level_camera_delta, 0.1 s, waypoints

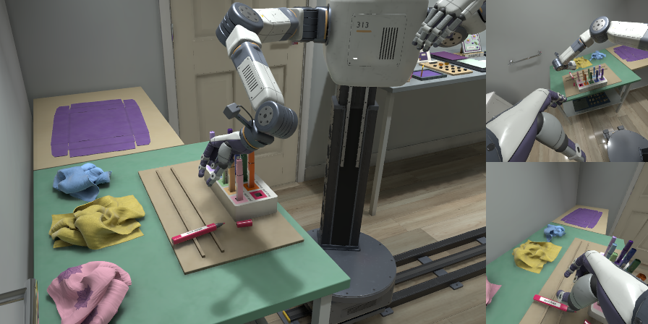R -86 490 902, -48 83 -27, -50 -1 86, 16, tips 15 25 125, 15 69 125, 6 43 74, -10 40 66, -21 39 59. L 459 203 1066, -14 94 32, 85 -6 53, 96, tips 15 12 123, 21 -106 124, 4 -106 125, -13 -107 122, -28 -104 102. Base. Camera 1456, 0 45 89, 100 0 0

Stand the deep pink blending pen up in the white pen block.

R487574484501498497501t500500499i500500500m500500500r500500500l501500499 L500500500500500500500 B500500500
